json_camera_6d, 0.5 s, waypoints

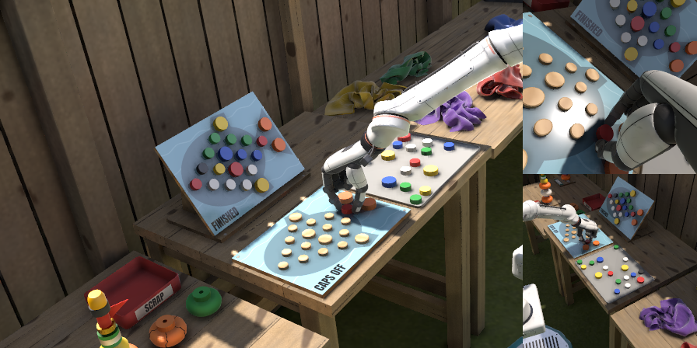R 224 82 1698, 16 86 48, -81 -16 56, 14, tips 21 42 176, 21 92 178, 9 64 89, -14 61 79, -31 60 72. Base. Camera 1764, -16 -87 -47
{"arm": {"position": [0.224, 0.082, 1.698], "rotation": [-0.562, 0.476, -0.676, -0.812, -0.164, 0.560], "gripper": 0.014, "thumb": [0.021, 0.042, 0.176], "index": [0.021, 0.092, 0.178], "middle": [0.009, 0.064, 0.089], "ring": [-0.014, 0.061, 0.079], "little": [-0.031, 0.060, 0.072]}, "base": [0.000, 0.000, 0.000]}

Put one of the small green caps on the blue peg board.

{"arm": {"position": [0.242, 0.047, 1.704], "rotation": [-0.610, 0.466, -0.640, -0.777, -0.193, 0.600], "gripper": 0.020, "thumb": [0.021, 0.037, 0.176], "index": [0.021, 0.096, 0.178], "middle": [0.009, 0.063, 0.097], "ring": [-0.014, 0.056, 0.087], "little": [-0.029, 0.055, 0.078]}, "base": [0.000, 0.000, 0.000]}
